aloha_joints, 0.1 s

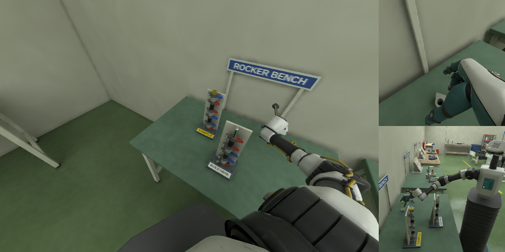R joints -10 63 72 14 -56 138, 348 -781 116, 52 -26 -81, -46 -89 -1, 66, tips 15 -9 124, 15 102 125, 7 43 74, -10 40 66, -22 39 60. Torso joints 340. Base. Head -26 44. Camera 83 -43 703, 62 -32 -72, -44 -90 1
[-0.169, 1.099, 1.249, 0.247, -0.983, 2.416, 0.69, 0.015, -0.009, 0.124, 0.015, 0.102, 0.125, 0.007, 0.043, 0.074, -0.010, 0.040, 0.066, -0.022, 0.039, 0.060, 0.340, 0.000, 0.000, 0.000, -0.459, 0.762]

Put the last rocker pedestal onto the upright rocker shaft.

[-0.173, 1.046, 1.211, 0.186, -0.967, 2.432, 0.69, 0.015, -0.010, 0.124, 0.015, 0.102, 0.124, 0.007, 0.043, 0.073, -0.010, 0.040, 0.066, -0.022, 0.040, 0.059, 0.340, 0.000, 0.000, 0.000, -0.457, 0.762]
